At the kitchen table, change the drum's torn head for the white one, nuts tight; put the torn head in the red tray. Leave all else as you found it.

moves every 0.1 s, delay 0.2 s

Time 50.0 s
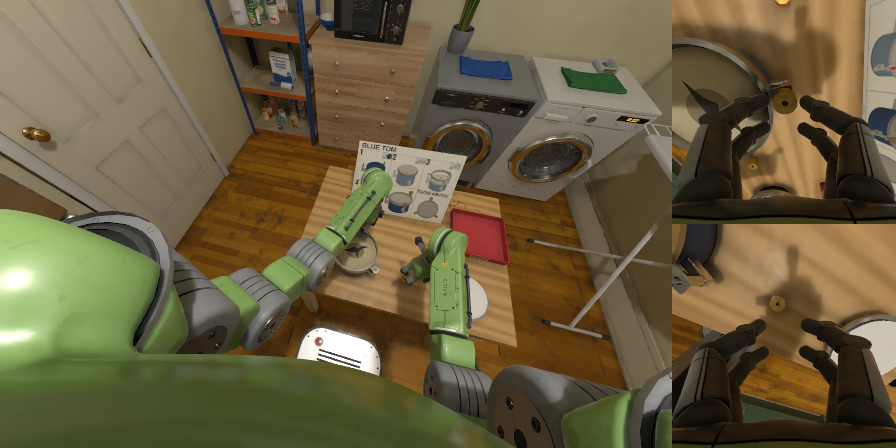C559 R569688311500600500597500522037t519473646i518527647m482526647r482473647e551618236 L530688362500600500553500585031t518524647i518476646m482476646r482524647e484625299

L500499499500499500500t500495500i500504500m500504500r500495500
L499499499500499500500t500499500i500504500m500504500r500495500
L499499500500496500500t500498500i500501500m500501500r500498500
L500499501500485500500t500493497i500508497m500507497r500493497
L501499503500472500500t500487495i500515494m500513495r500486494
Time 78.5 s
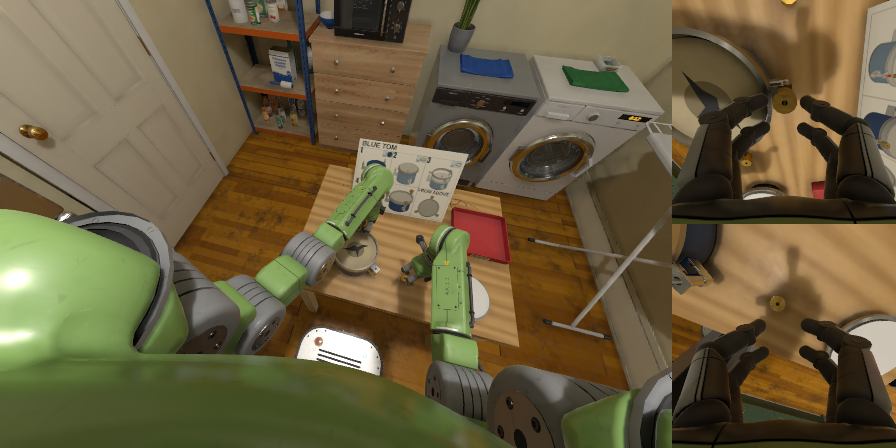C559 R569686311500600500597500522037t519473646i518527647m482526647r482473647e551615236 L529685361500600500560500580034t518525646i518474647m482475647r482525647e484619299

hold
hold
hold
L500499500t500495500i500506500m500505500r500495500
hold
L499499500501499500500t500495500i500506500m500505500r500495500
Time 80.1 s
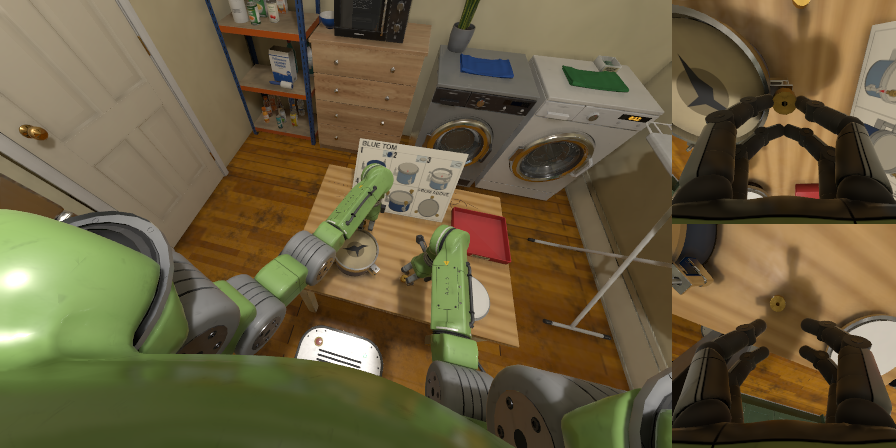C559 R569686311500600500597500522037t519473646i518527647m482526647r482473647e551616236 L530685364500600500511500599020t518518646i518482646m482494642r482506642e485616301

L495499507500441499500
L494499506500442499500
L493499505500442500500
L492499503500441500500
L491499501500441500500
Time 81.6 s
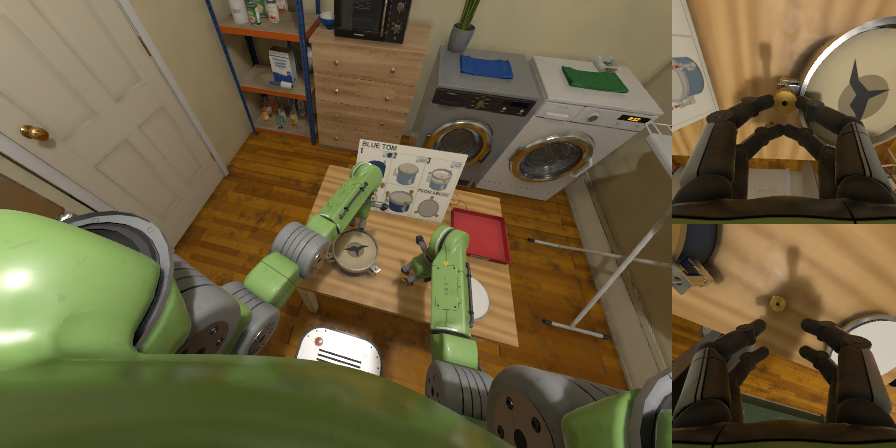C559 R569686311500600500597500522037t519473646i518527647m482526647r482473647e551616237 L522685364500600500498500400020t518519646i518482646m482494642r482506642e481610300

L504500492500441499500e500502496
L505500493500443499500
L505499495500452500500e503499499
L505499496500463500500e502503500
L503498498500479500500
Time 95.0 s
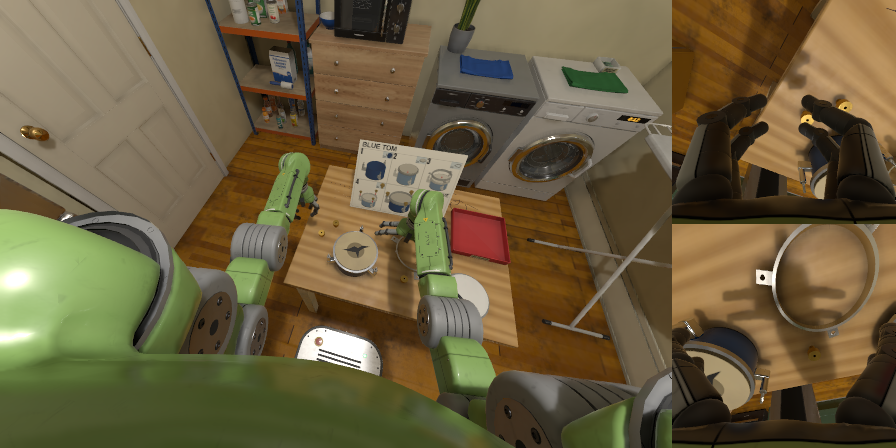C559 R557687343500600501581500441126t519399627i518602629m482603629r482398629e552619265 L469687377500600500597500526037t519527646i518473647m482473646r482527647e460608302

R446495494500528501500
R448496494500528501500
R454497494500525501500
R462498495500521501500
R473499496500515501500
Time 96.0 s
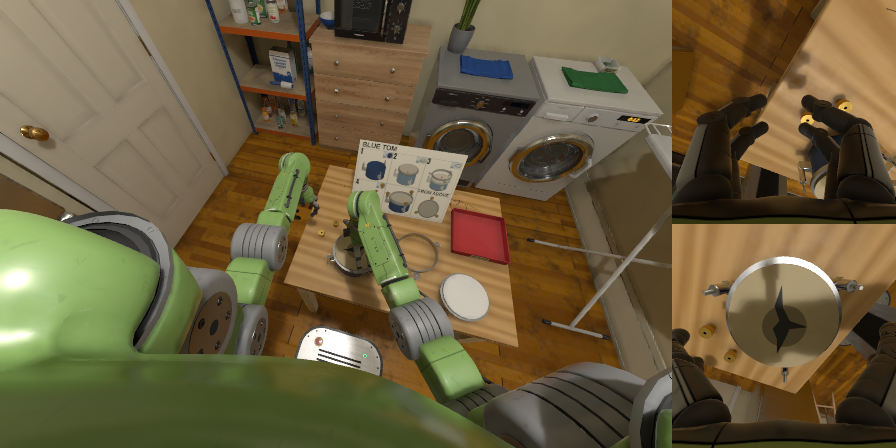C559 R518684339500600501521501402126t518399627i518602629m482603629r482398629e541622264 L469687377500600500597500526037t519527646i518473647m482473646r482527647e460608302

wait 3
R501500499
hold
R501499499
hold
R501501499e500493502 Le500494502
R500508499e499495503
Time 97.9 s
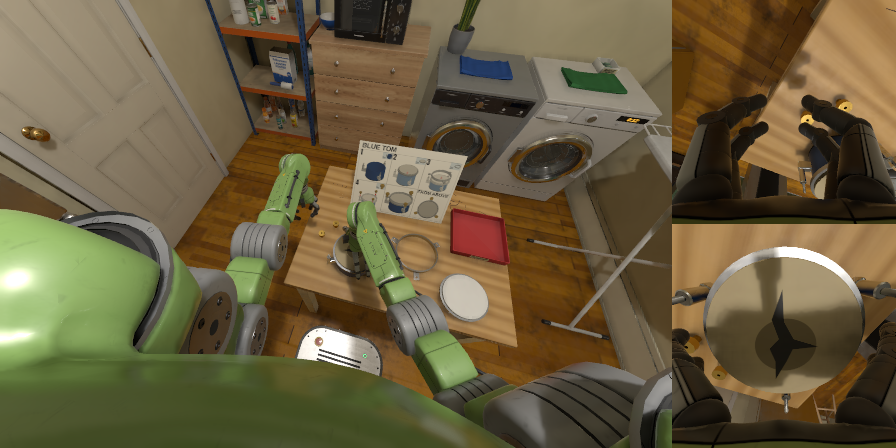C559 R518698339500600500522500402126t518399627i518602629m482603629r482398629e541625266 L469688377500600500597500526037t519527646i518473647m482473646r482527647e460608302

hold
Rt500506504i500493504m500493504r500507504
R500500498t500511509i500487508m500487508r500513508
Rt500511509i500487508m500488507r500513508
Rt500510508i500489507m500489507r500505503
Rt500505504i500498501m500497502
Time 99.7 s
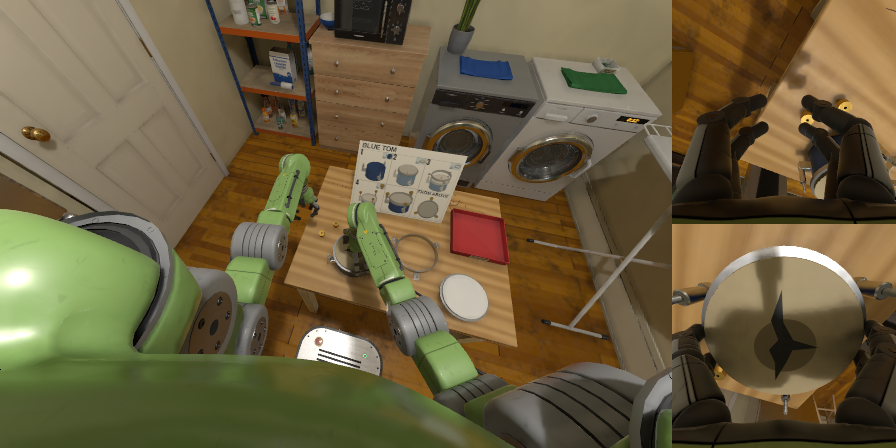C559 R518698339500600500522500402126t518411637i518589637m482589637r482411637e541625266 L469688377500600500597500526037t519527646i518473647m482473646r482527647e460608303

R504471498
R512471497
R524479495500499499500
R537488493
R548495491500498500500
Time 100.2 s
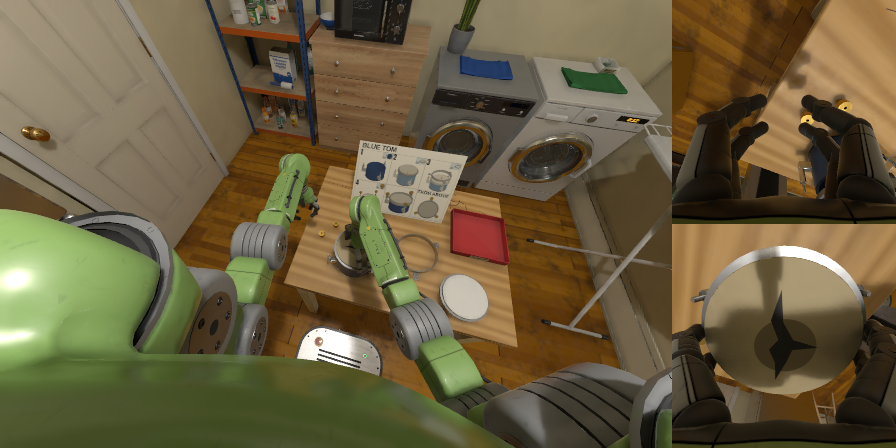C559 R522687338500600500522500402126t518411637i518589637m482589637r482411637e543622263 L469688377500600500597500526037t519527646i518473647m482473646r482527647e460608302

R554499490500498500500
R556502490499498500500
R555504490499498499500
R554506490500498499500
R555507490500498499500
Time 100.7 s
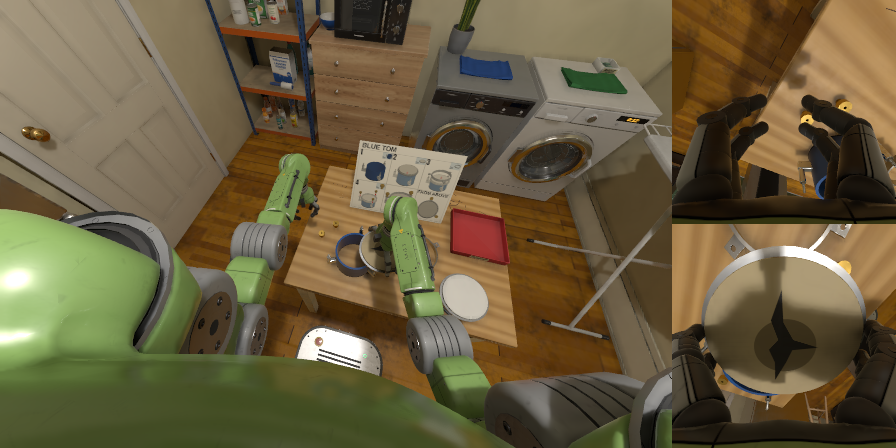C559 R548686334499600500526500403126t519411637i518589637m482589637r482411637e551623256 L469688377500600500597500526037t519527646i518473647m482473646r482527647e460608303

R554509490500498499500
R554511490500498499500
R554512490500498499500
R554512491500498499500
R553512491500498499500
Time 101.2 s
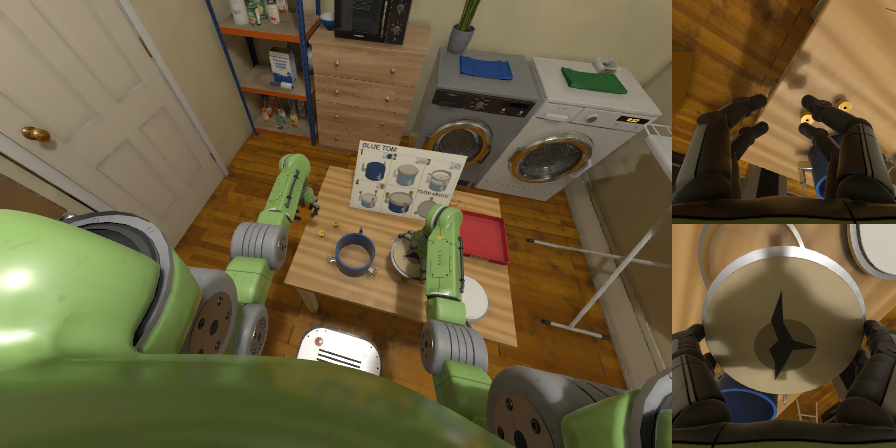C559 R577691329499600500529500404126t518411637i518589637m482589637r482411637e557624255 L469688377500600500597500526037t519527646i518473647m482473646r482527647e460608303

R554512490
R554512490501498499500e520495509
R554512490e522494511
R553511490500498499500e525496513 Le500499502
R551511491500498499500r501533511
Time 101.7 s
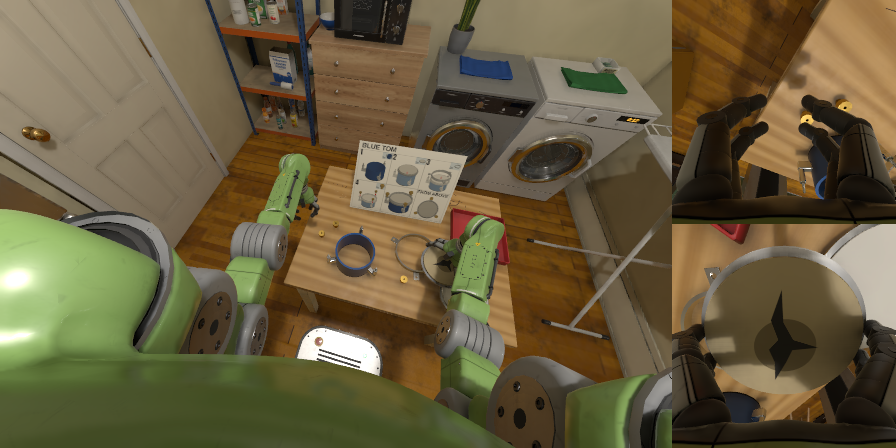C559 R605698324499600500533501406126t518411637i518589637m482589637r482411637e567623259 L469689377500600500597500526037t519527646i518473647m482473646r482527647e460608302

R546509493
R538508493501499498500
R526505495
R514502497500499499500
hold
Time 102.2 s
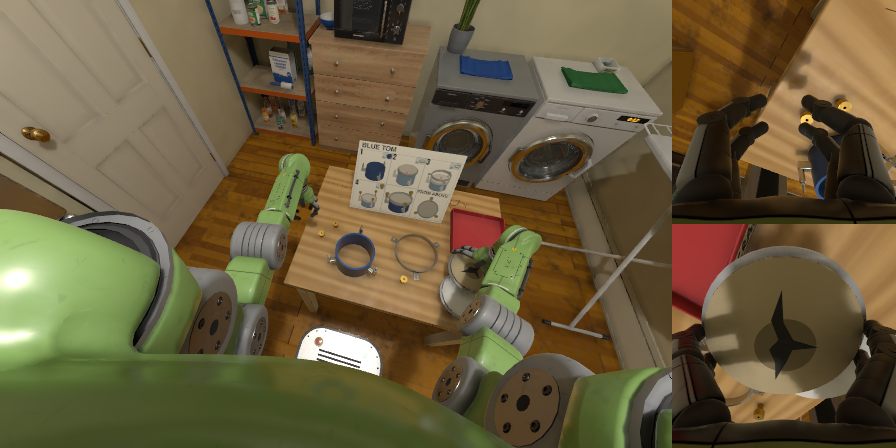C559 R629703320499600500535501407126t519411637i518589637m482589637r482412637e579621264 L468688377500600500597500526037t519527646i518473647m482473646r482527647e460607302

hold
hold
hold
hold
R499499500
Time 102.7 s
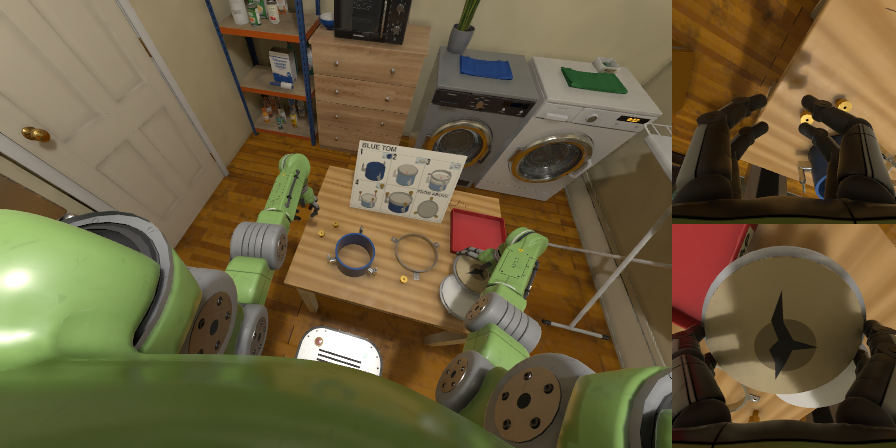C559 R632704320500600500536500407126t519411637i518589637m482589637r482412637e580621265 L469688377500600500597500526037t519527646i518473647m482473646r482527647e460607302

hold
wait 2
B503498502
Rt499518507i501468511m501469511r501533511 B510491507
B521480513
B531470520
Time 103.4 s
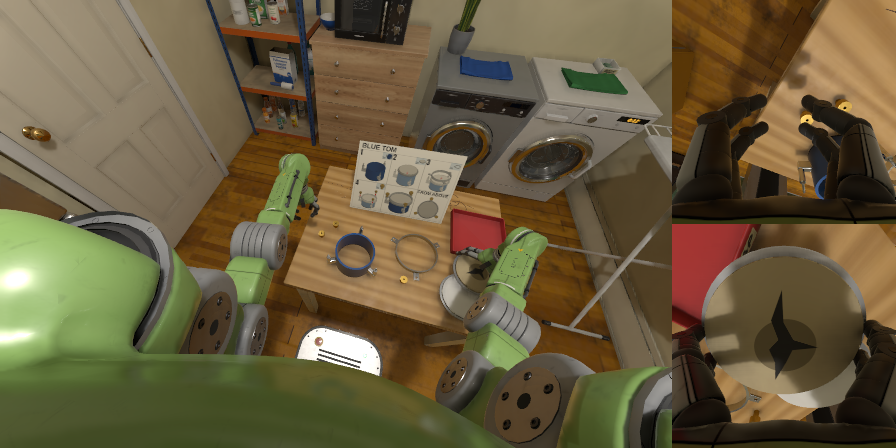C559 R632703320500600500536500407126t518411637i518589637m482589637r482412637e582621266 L469688378500600500597500526037t519527646i518473647m482473646r482527647e461608304

Lt500501500 B539464525
B544460527
B544460527
B541462527
Rt499518508i501469511m501470511r501534512 B536467524
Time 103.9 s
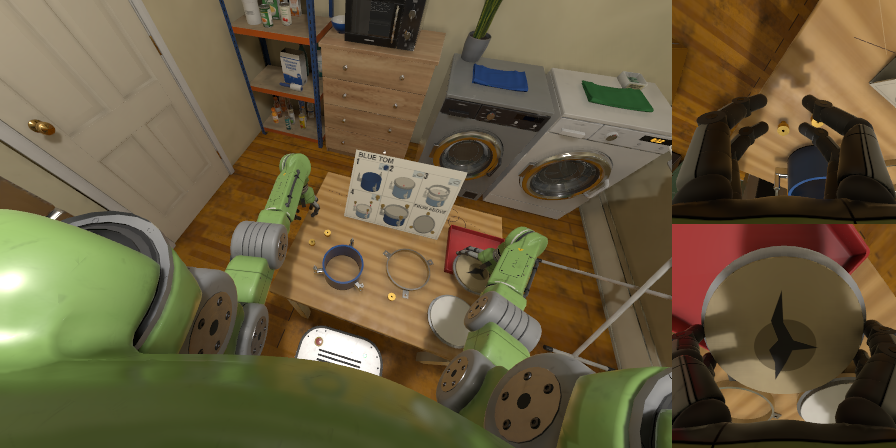C559 R631704320500600500536500407126t518411636i518589637m482589637r482411637e579621265 L468688377500600500597500526038t519527646i518473647m482473646r482527647e458607303

B527475518
R496496497 B516485510
hold
hold
hold
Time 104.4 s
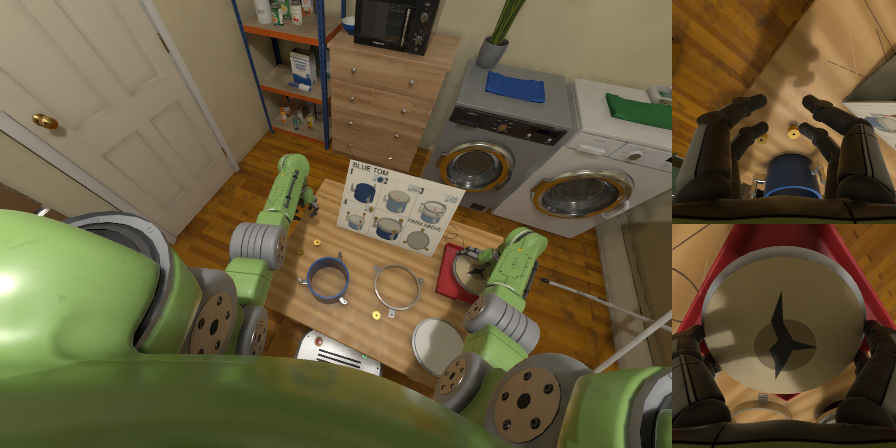C559 R630704319500600500536500407126t518411637i518589637m482589637r482411637e578621263 L467688376500600500597500526038t519527646i518473647m482473646r482527647e458607300

hold
hold
hold
hold
hold
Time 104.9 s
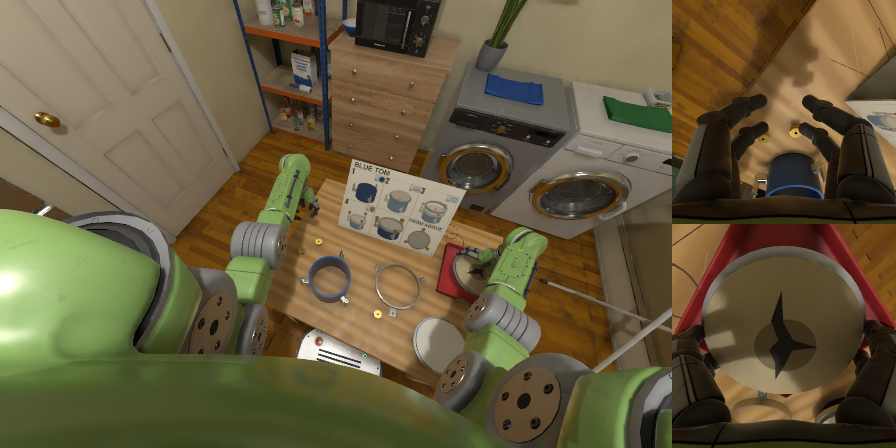C559 R631704320500600500536500407126t518411637i518589637m482589637r482411637e581621265 L469688377500600500597500526038t519527646i518473647m482473646r482527647e460607303

hold
R497503497e502494502 Le500494503
R497508498e502495503
R498511499500499500500e501500502 Le500497503
R499512499
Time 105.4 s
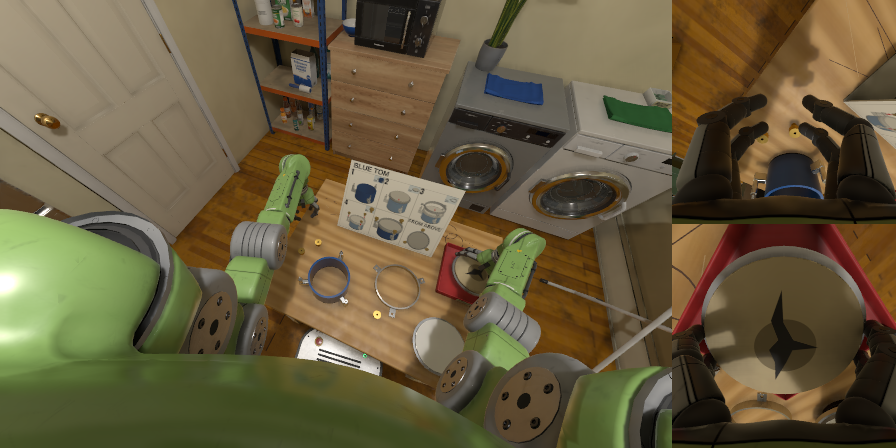C559 R631707320500600500536500407126t518411637i518589637m482589637r482411637e581621266 L469689378500600500597500526038t519527646i518473647m482473646r482527647e460608303

R499511499
R499511499
R499512498
R499511499
R499509499
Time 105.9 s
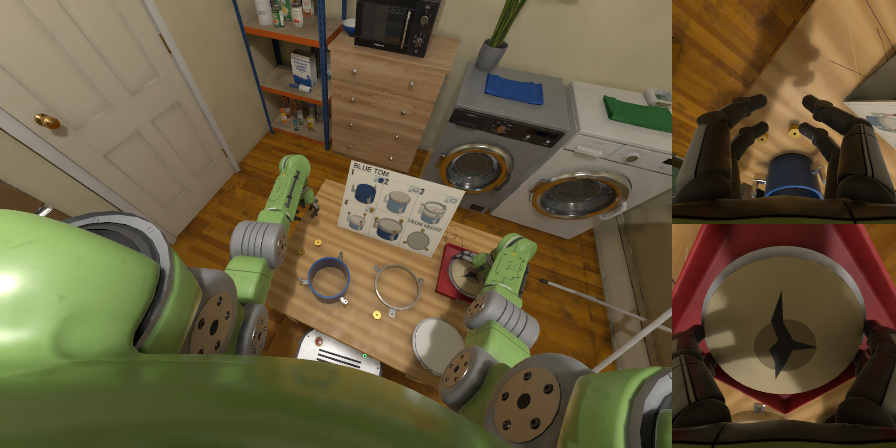C559 R631713319500600500537500407126t518411637i518589637m482589637r482411637e582622267 L468689377500600500597500526038t519527646i518473647m482473646r482527647e460607303

R499507499
hold
hold
hold
hold
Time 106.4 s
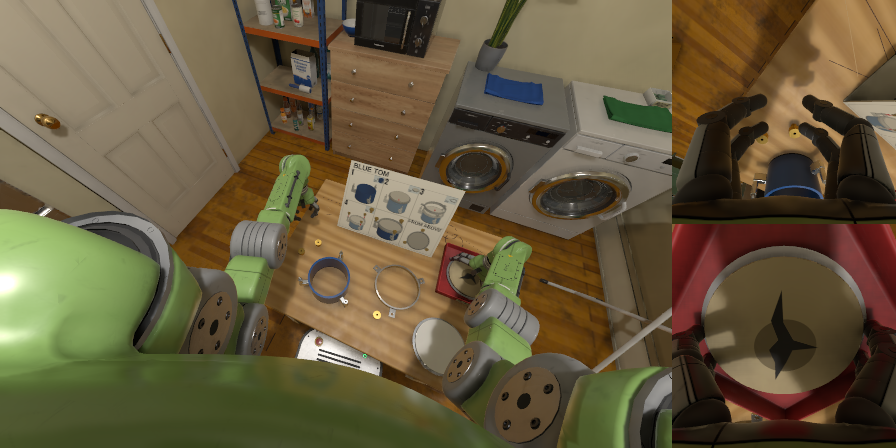C559 R631717319500600500537500407126t518411637i518589637m482589637r482411637e582623267 L468689377500600500597500526038t519527646i518473647m482473646r482527647e460607303

hold
Rt500509505i500485507m500486507r500517508
R500498500t500499500i500500501m500500501r500500501
Rt500499499i500501499m500501499r500499499
R499497499t500499499i500501499m500501499r500499499
R499493499t500498498i500502498m500502498r500498498
R499488499t500498497i500503498m500503498r500497498
R499481499t500495496i500506497m500506497r500494497
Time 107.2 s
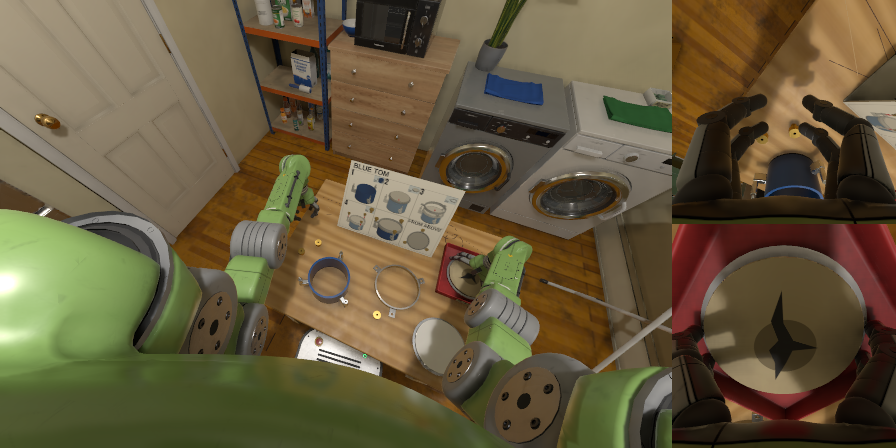C559 R631716319500600500537500407126t518409635i518591635m482591635r482409635e582623267 L468689377500600500597500526038t519527646i518473647m482473646r482527647e460607303

R499474499m500505497r500495497
R500470499t500497498
R500472499500500500500
R499479499r500499499
R500486499
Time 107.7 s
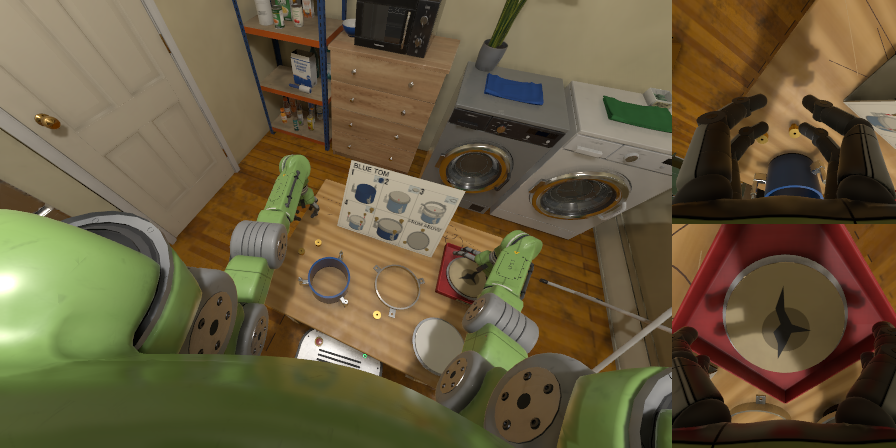C559 R631704319501600501537500407126t518404631i518598632m482597632r482404632e579621264 L468689377500600500597500526038t519527646i518473647m482473646r482527647e460607303

R499493499t500499500
hold
hold
hold
R500499499
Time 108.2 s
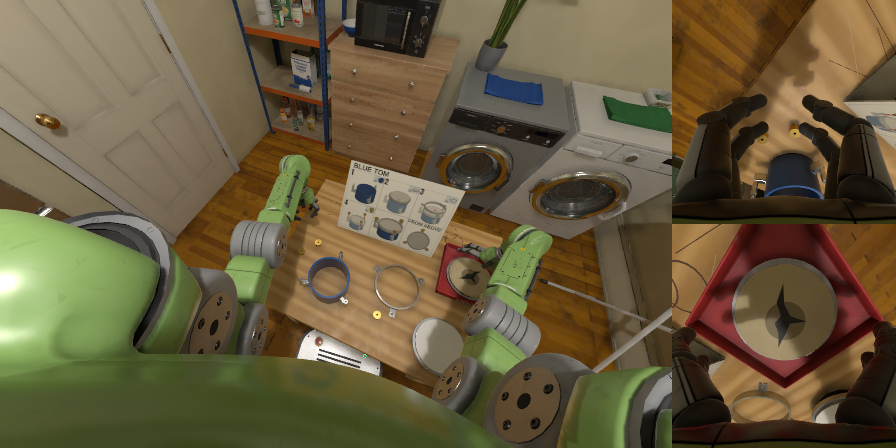C559 R630699319500600500537500407126t518403631i518598632m482597632r482404633e579620264 L468689377500600500597500526038t519527646i518473647m482473646r482527647e460607303

B494505496
B484515489
B474526482
B466534476
B459540472
B456542471
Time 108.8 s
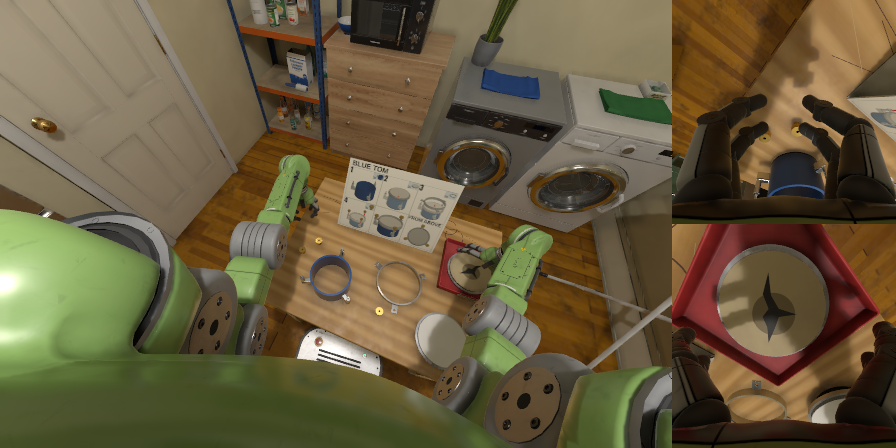C559 R629700318500600500537500407126t518403631i518598632m482597632r482404633e573620259 L467689376499600500597501526038t519527646i518473647m482473646r482527647e455607299

R499499500 B458541472
B463537474
B470530478
B480520485
B490509493
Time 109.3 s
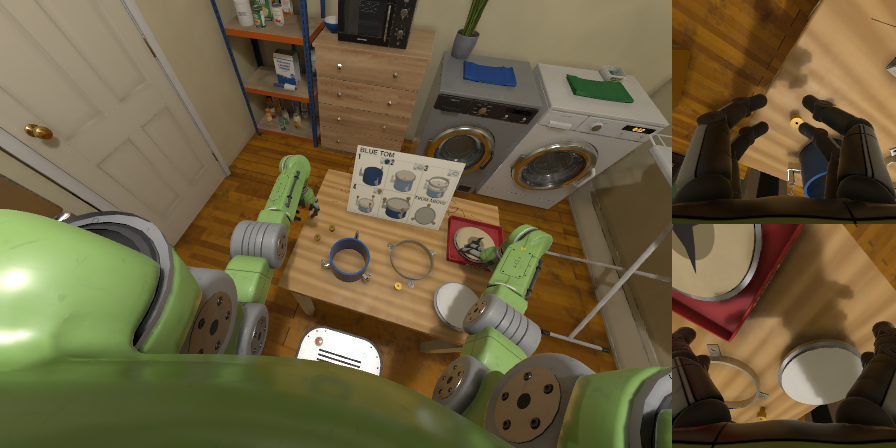C559 R632699320501600501537500407126t518403631i518598632m482597632r482404633e579620264 L469689378500600500597499526038t519527646i518473647m482473646r482527647e460607304

hold
hold
hold
hold
hold
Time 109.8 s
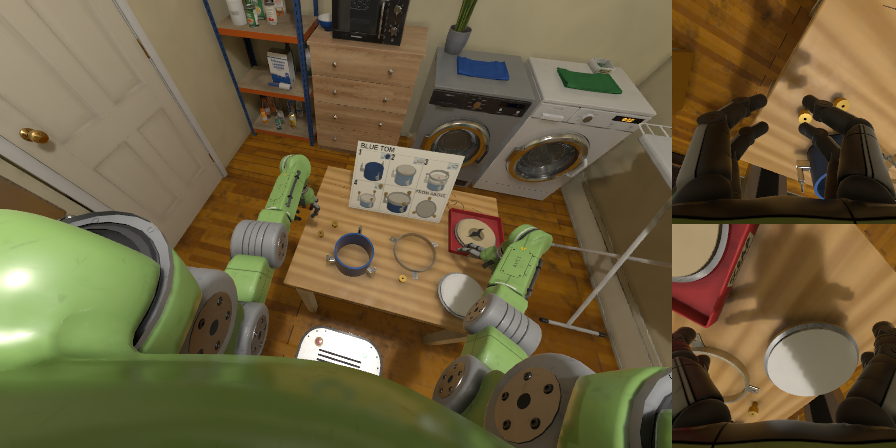C559 R631700320500600500537500407126t518403631i518598632m482597632r482404633e579620264 L468689377500600500597500526038t519527646i518473647m482473646r482527647e460607303

hold
hold
hold
hold
hold
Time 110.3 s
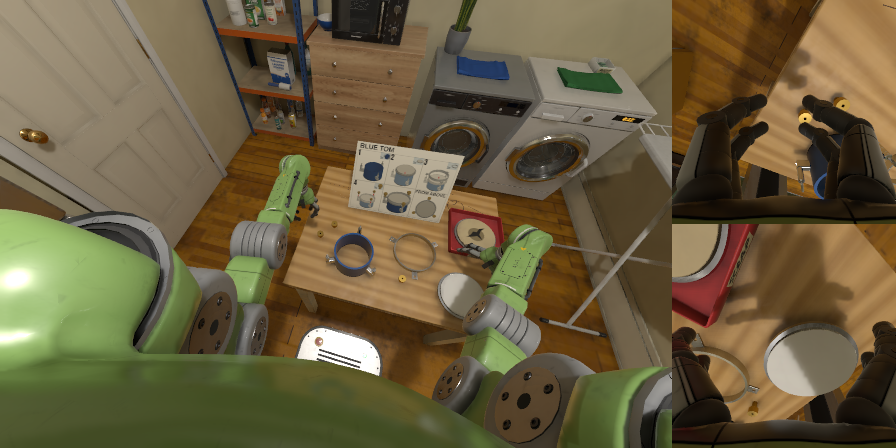C559 R631699320500600500537500407126t518403631i518598632m482597632r482404633e580620264 L469689377500600500597500526038t519527646i518473647m482473646r482527647e460607303

R496499494t500497497i500504497m500505497r500494497e497497497 Le500495502
R490499488t500496496i500505496r500494496
R483500480i500504497m500504497
R477501473r500499499
R474501470
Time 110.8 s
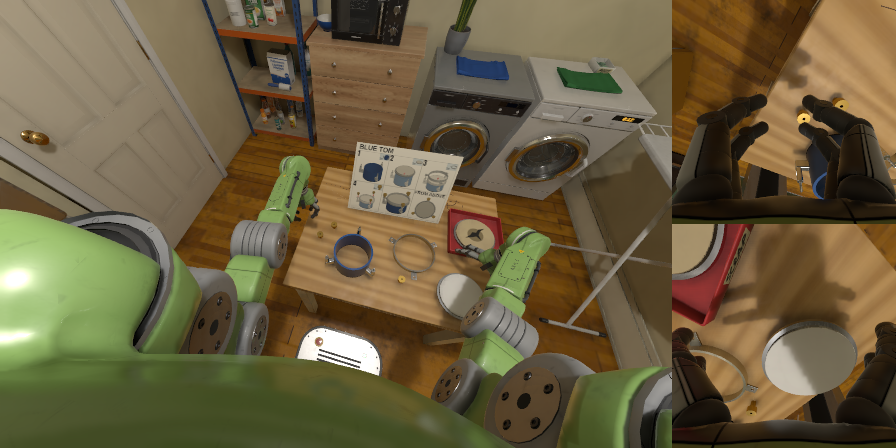C559 R628701316500600500537500407126t518400628i518600630m482601629r482399629e575622259 L468691377500600500597500526038t519527646i518473647m482473646r482527647e460607303

R475502471
R481501477
R488500486
R494500493
hold
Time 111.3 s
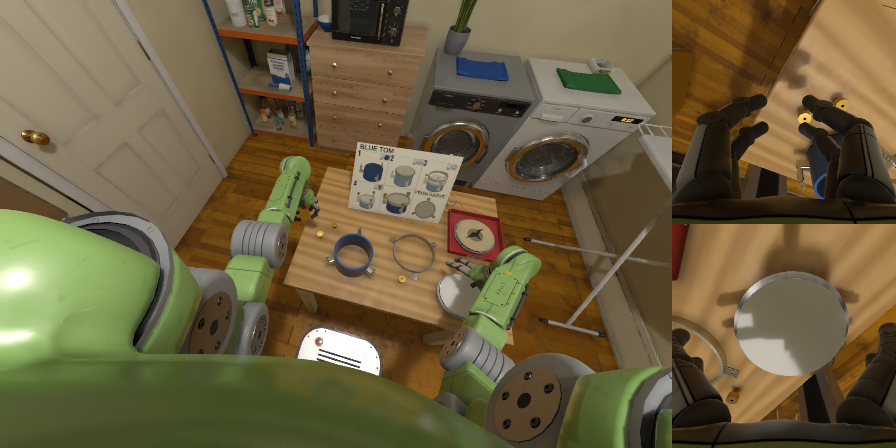C559 R617701303501600501537500407126t518399627i518602629m482601630r482398629e564625247 L469691378500600500597500526038t519527646i518473647m482473646r482527647e460607304

hold
hold
hold
hold
R499500499
hold
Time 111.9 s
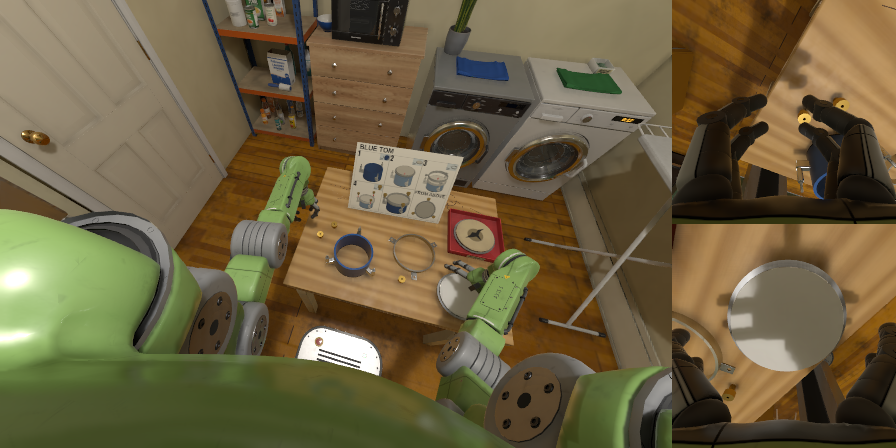C559 R616702302500600500537500407126t518399627i518602629m482601630r482398629e563625247 L469691377500600500597500526038t519527646i518473647m482473646r482527647e460607303

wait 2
R499507497
R499514495
R499518495
R499517497500500500500
R499516499
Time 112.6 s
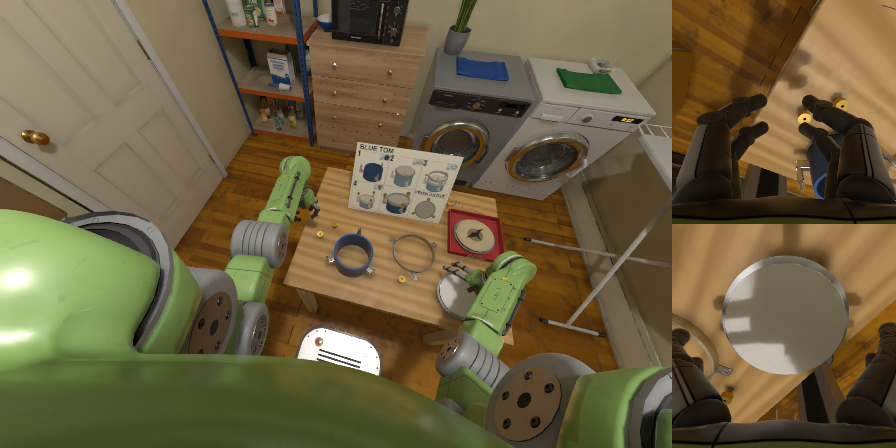C559 R616706301500600500537500407126t518399627i518602629m482601630r482398629e563626247 L469691377500600500597500526038t519527646i518473647m482473646r482527647e460607303

R500513500
R499510499
R499507499
hold
hold
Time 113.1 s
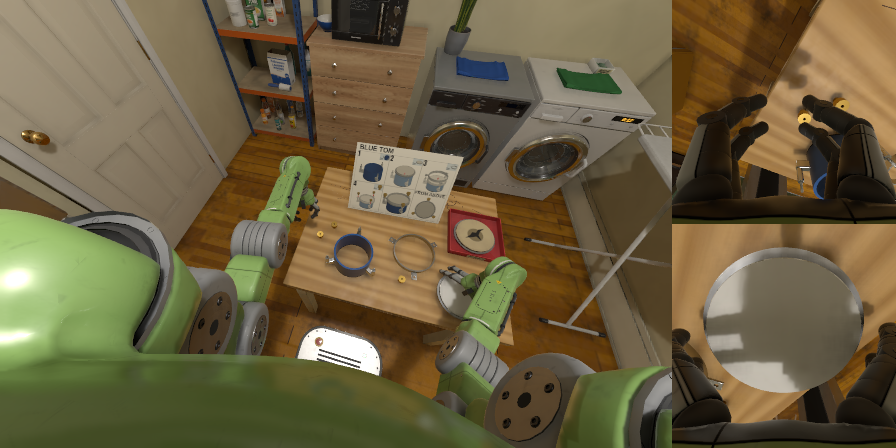C559 R615713301500600500537500407126t518399627i518602629m482601630r482398629e564628248 L469691377500600500597500526038t519527646i518473647m482473646r482527647e460607303

hold
Rt500506505i500493504m500493504r500506504
Rt500511510i500487508m500488508r500512508
R500499500t500512510i500487508m500487508r500513508
Rt500506505i500493505m500495503r500511508
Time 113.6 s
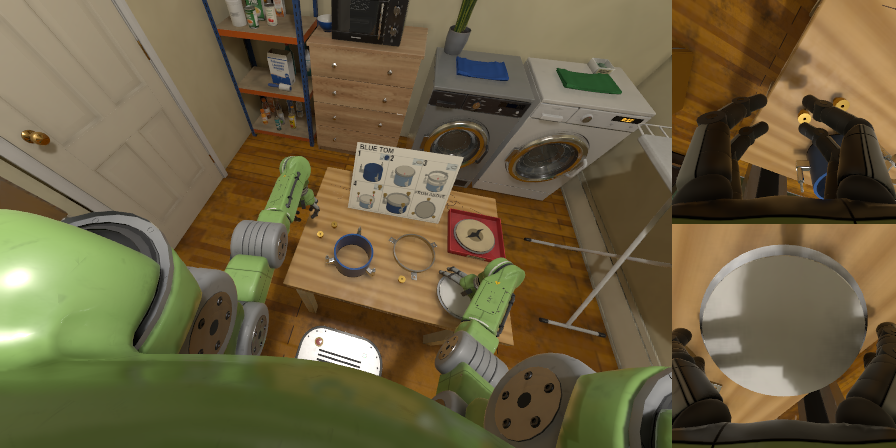C559 R616714301500600500537500407126t518404632i518595633m482595633r482403632e564628248 L469691377500600500597500526038t519527646i518473647m482473646r482527647e460607303

Ri500499500m500498501r500498498
R500500499t500508504i500489506m500487507r500506503
Rt500515507i500476510m500475511r500518508
Rt500522509i500467512m500466512r500529511
Rr500528511
hold
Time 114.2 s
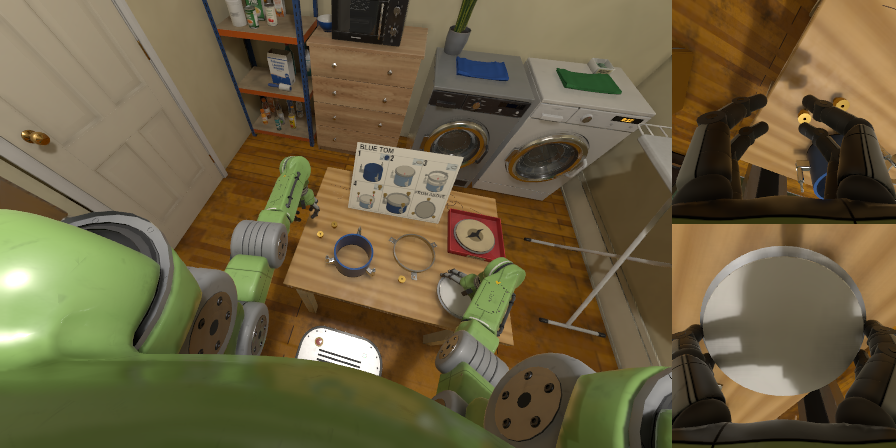C559 R616714301500600500537500407126t519410636i518588637m482588637r482410636e565628248 L469691377500600500597500526038t519527646i518473647m482473646r482527647e460607304

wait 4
R499497499
R499491499
R497482501
R493474503
R484473508500501500500
R471479515
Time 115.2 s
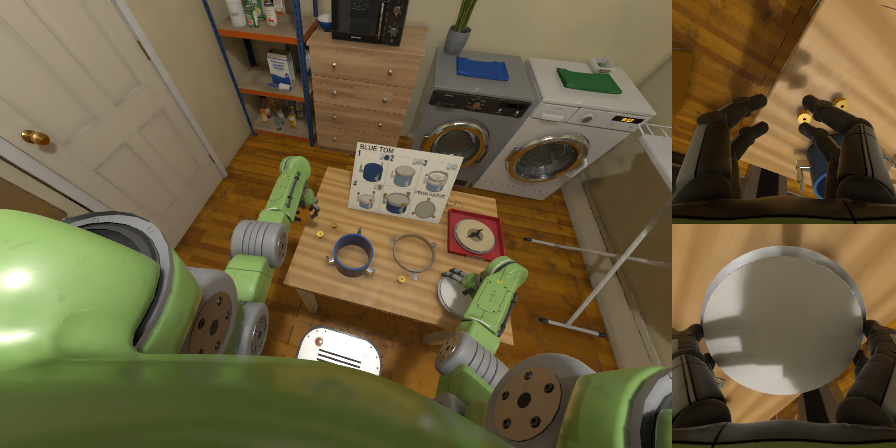C559 R615709301500600500537500407126t519410636i518588637m482588638r482410636e562627246 L468691377500600500597500526038t519527646i518473647m482473646r482527647e460607303

R461484521499502500500
R455486525500502501500
R453486526500502501500
R451487524500502501500
R450487521500502501500
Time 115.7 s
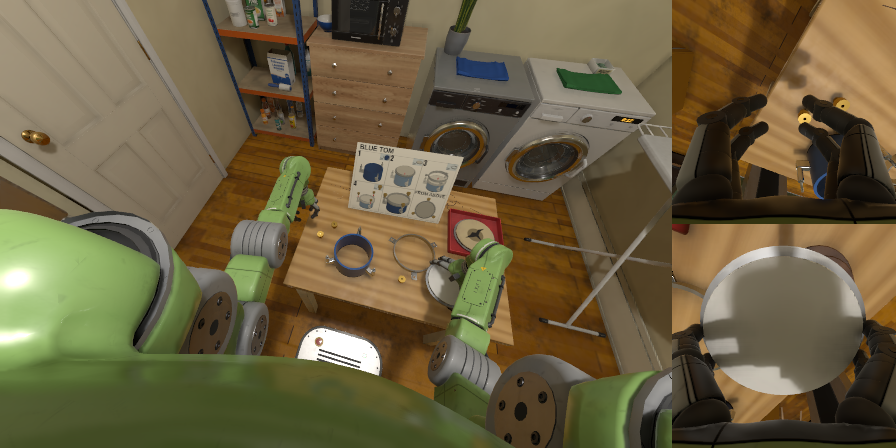C559 R597698312501600500534500406126t519410636i518588637m482588638r482410636e557625246 L469691377500600500597500526038t519527646i518473647m482473646r482527647e460607303

R449487518501502501500e493496503
R448487517501502501500t499522509i501470511m501469511e493496505
R448487516500502501500e493497507
R448489516500502501500e493498510
R447492517500502501500e493498513
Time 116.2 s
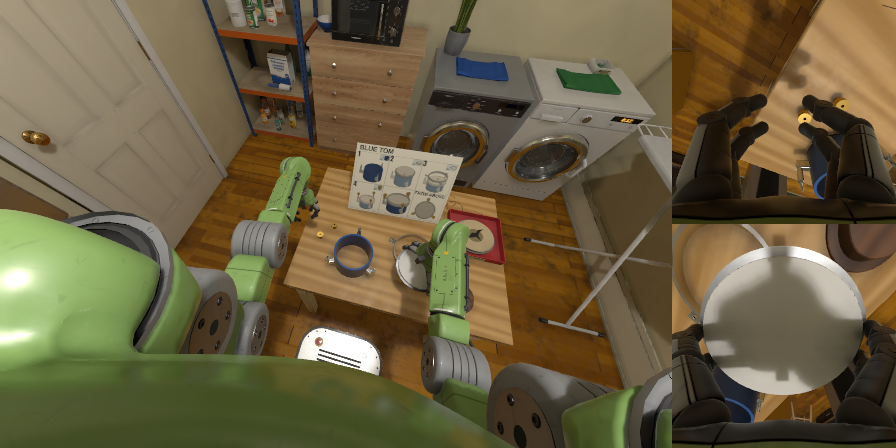C559 R570693323501600500531500405126t519411636i518588637m482588638r482410636e553624247 L469691377500600500597500526038t519527646i518473647m482473646r482527647e460608304

R447494517500502501500e491498516
R447496516500502501500
R447497516501502501500
R447497516501502501500
R449499516500502501500
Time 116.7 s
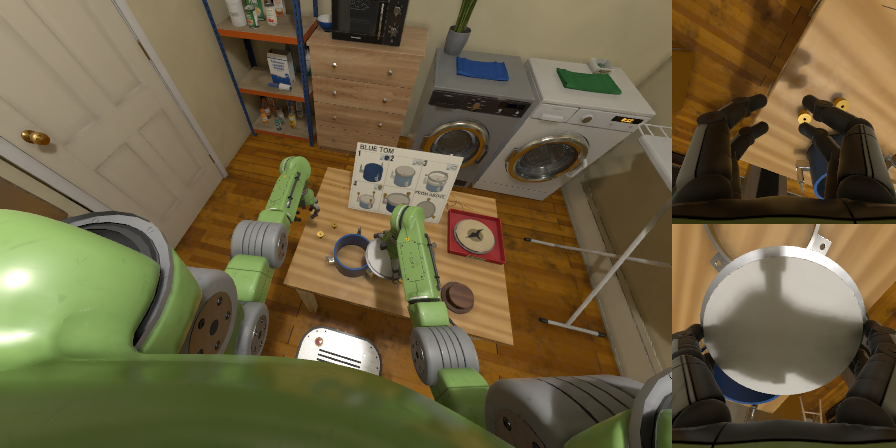C559 R542689331501600499527499404126t519411637i518588637m482588638r482410636e548623255 L469691377500600500597500526038t519527646i518473647m482473646r482527647e460607303

R454503515500502501500
R464506512i501471511m501470511r501528511
R477508507501501501500
R488506504
R496503501
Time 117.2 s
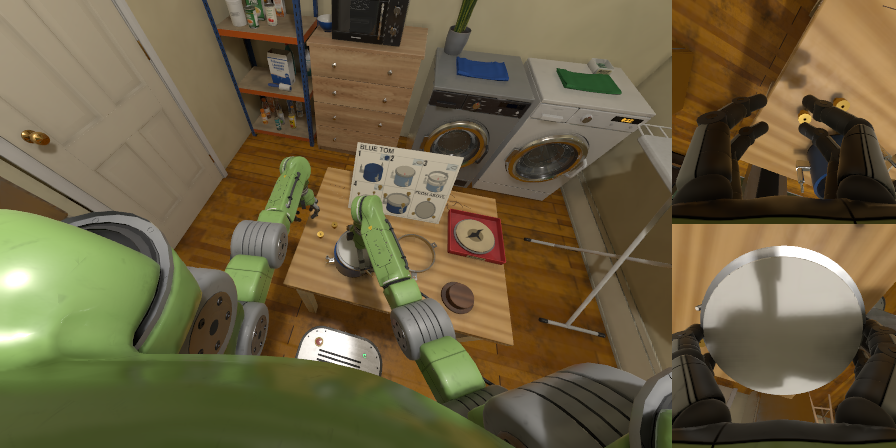C559 R519690339501600499524499403126t519411637i518588637m482588638r482410636e541622265 L469691377500600500597500526038t519527646i518473647m482473646r482527647e461607303

R500500499
hold
hold
hold
hold
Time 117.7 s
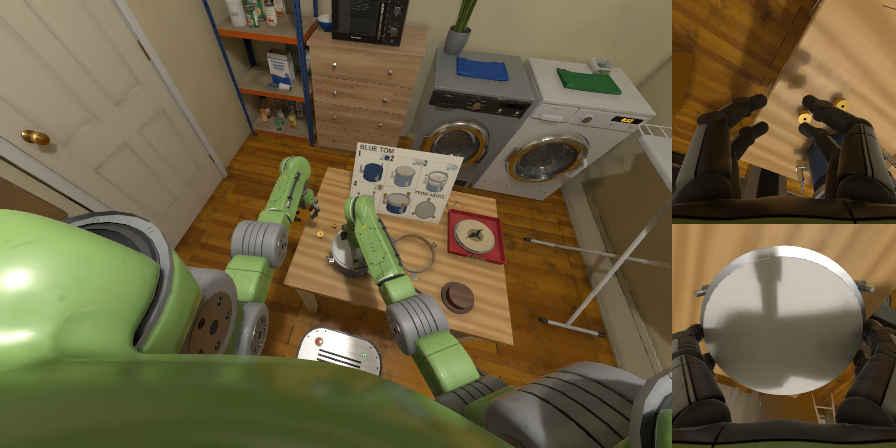C559 R517692340500600500523500403126t519411637i518588637m482588638r482410636e540623266 L469691377500600500597500526038t519527646i518473647m482473646r482527647e460607303

R502499499
Rt498522509i501471511m501470511r501528511
Ri501471511m501470511r501528511
Ri501471511m501470511r501528511
Ri501471511m501470511r501528511
R500500499i501471511m501470511r501528512
R500504498i501471511m501470511r501528512
R499508498i501471511m501470511r501528511
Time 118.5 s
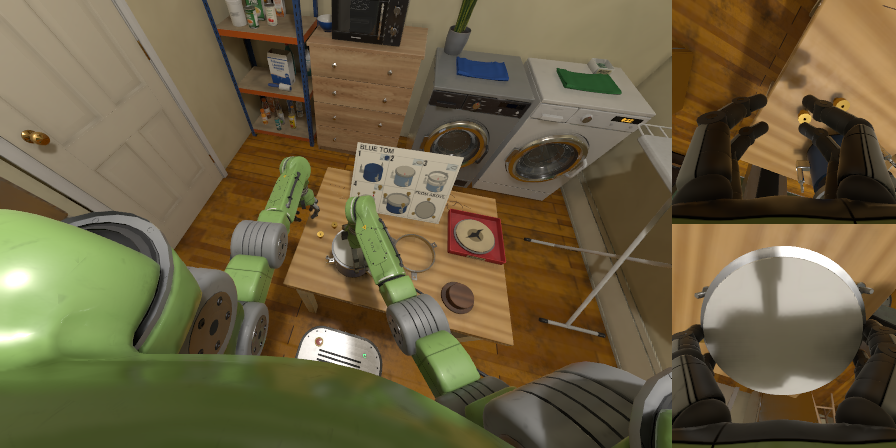C559 R517692340500600500523500403126t518411637i518588637m482588638r482410636e540623266 L469691377500600500597500526038t519527646i518473647m482473646r482527647e460607303

R499510498i501471511m501471511r501528511
R500510498i501471511m501471511r501528511
R500509498i501471511m501470511r501528511
R500508499500501500500i501471511m501470511r501528511
R501509499i501471511m501470511r501528511
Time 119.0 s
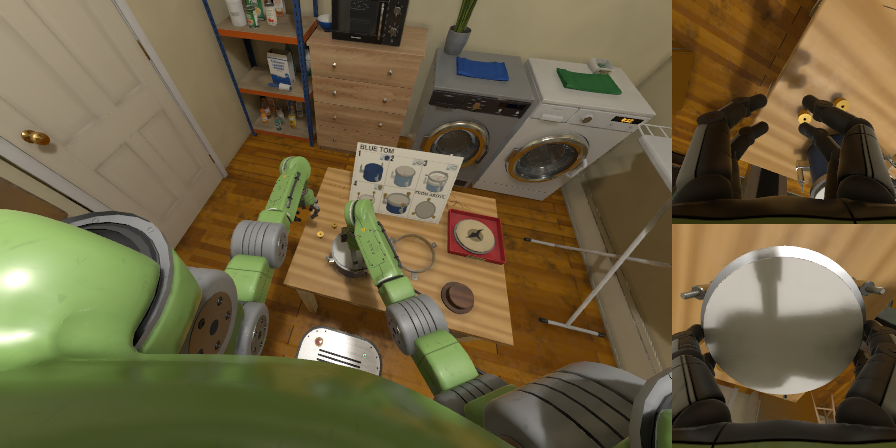C559 R517696339500600500523500403126t518411637i518589637m482588637r482411637e540624266 L469691377500600500597500526038t519527646i518473647m482473646r482527647e460607303

R501508499i501471511m501470511r501528511
R501507498i501471511m501470511r501528511
R500505499i501471511m501470511r501528511
Ri501471511m501470511r501528511
Rt499523510i501471511m501470511r501528511
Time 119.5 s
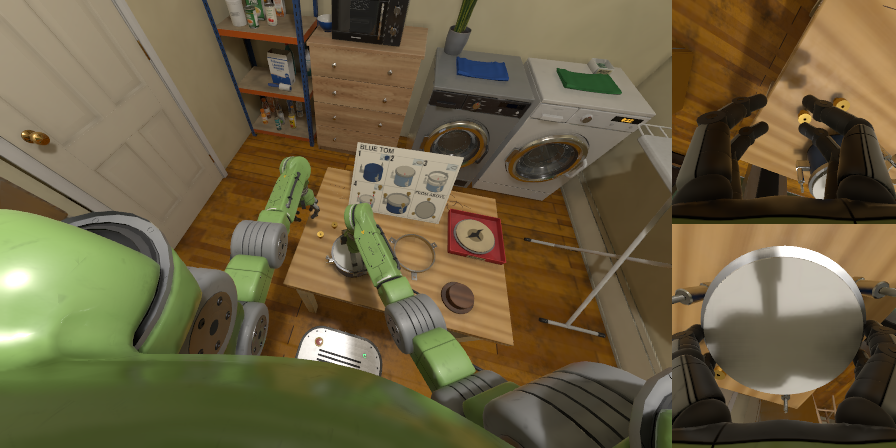C559 R517701339500600500523500403126t518411637i518589637m482588637r482410637e540625267 L469691377500600500597500526038t519527646i518473647m482473646r482527647e460607303

R501501498i501471511m501471511r501528511
R501501498500500500500i501471511m501471511r501528511
Ri501471511m501471511r501528511
Rt499517508i501479509m501478509r501521509
Rt500506503i500493504m500493504r500507504
R501500499t500499500i500501500m500501500r500499500
Rt500499499i500501499m500501499r500499499
R501498499t500498499i500501499m500501499r500499499
R501492499t500498498i500502498m500502498r500498498
R501484499t500495495i500507496m500506496r500494496
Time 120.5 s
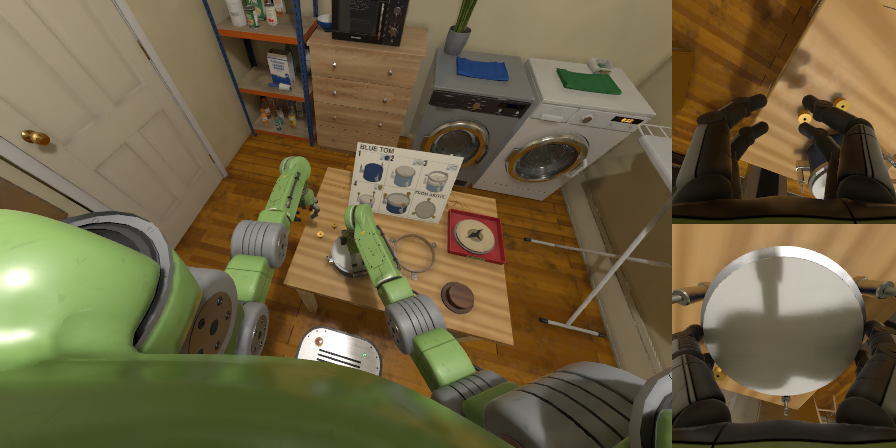C559 R517701339500600500523500403126t518408635i518591636m482591636r482408635e540625267 L469691377500600500597500526038t519527646i518473647m482473646r482527647e460607303

R505477499500502500500t500491492i500511494m500512493r500489493
R511473500500505500500m500510494
R525478502500509500500r500495497
R538486503499514500500i500501499
R548494504499518500500
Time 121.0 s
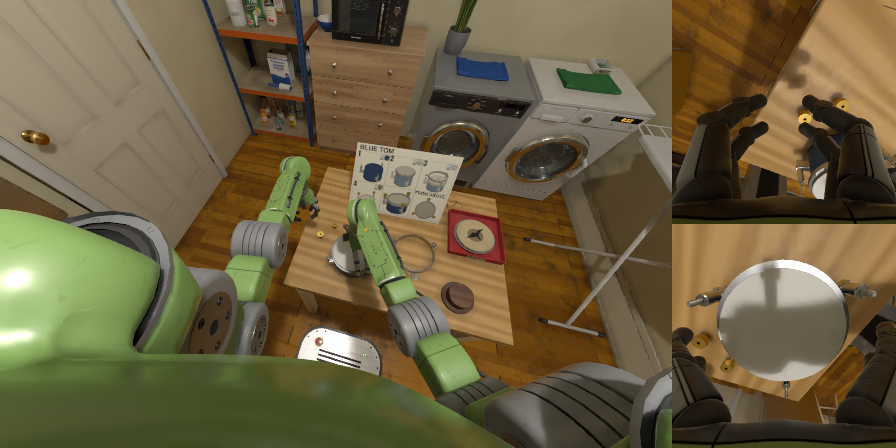C559 R520691340500600501518501402126t518399628i518602629m482602629r482398628e543623265 L469691377500600500597500526038t519527646i518473647m482473646r482527647e461607303

R553498505500521500500
R555501506500522500500
R554504505500521499500
R551512505500520499500
R549522504500519499500
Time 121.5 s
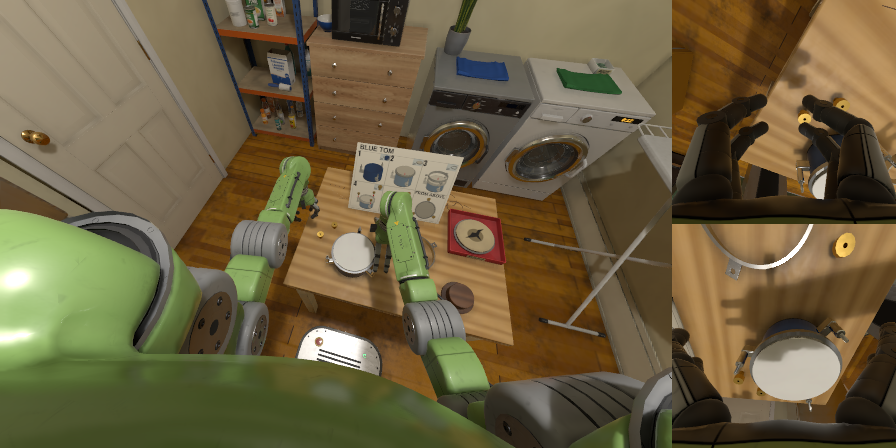C559 R547689343499600500482500402126t518399627i518602629m482602629r482397629e550624266 L469691377500600500597500526038t519527646i518473647m482473646r482527647e460607303

R547526504500518499500
R546527504500518499500
R542525504500517499500
R536522503501514499500
R526516502501510499500
